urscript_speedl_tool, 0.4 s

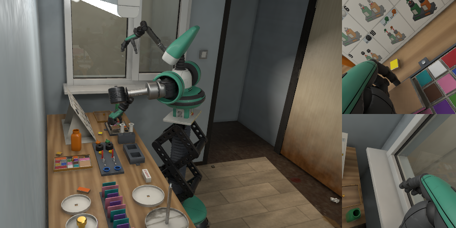R -279 411 2284, 0 100 0, -94 0 34, 96, tips 15 -12 123, 21 106 124, 4 106 125, -12 107 121, -28 104 102. L -317 882 1940, 11 99 -2, 93 -9 36, 38, tips 15 -8 124, 15 -78 125, 6 -45 63, -10 -43 56, -22 -42 51. Base. Camera 933, 3 36 93, 100 -9 0

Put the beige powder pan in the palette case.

speedl(in_tool([0.000, 0.000, 0.000, 0.00, 0.00, 0.00]), a=5) # right
rq_move(0) # right
set_thumb([0.000, 0.000, 0.000]) # right
set_index([0.000, 0.000, 0.000]) # right
set_middle([0.000, 0.000, 0.000]) # right
set_ring([0.000, 0.000, 0.000]) # right
set_little([0.000, 0.000, 0.000]) # right
speedl(in_tool([0.001, -0.008, 0.007, 0.00, 0.00, 0.00]), a=5) # left
rq_move(194) # left
set_thumb([0.000, 0.000, 0.000]) # left
set_index([0.000, 0.000, 0.000]) # left
set_middle([0.000, 0.000, 0.000]) # left
set_ring([0.000, 0.000, 0.000]) # left
set_little([0.000, 0.000, 0.000]) # left
set_base([0.000, 0.000, 0.000])
